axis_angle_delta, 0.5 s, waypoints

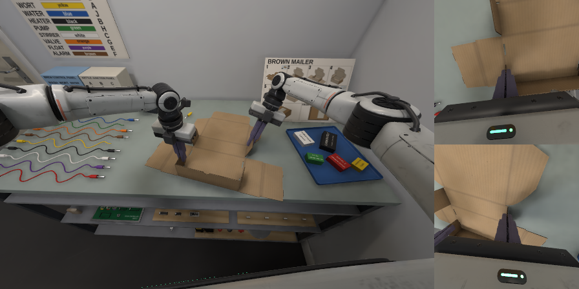R 566 -197 39, -25 36 -90, -37 -89 -26, 3. L 513 90 49, 0 0 -100, -37 -93 0, 2. Base. Head -6 48. Camera 148 -8 516, 66 -7 -74, -11 -99 0

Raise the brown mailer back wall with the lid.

right position: -0.3 0.3 0.4; rotation: -0.65 -0.76 0.00 4.6; gripper: 0.0
left rotation: 0.52 0.82 0.26 0.1; gripper: 0.0
base: 0.0 0.0 0.0
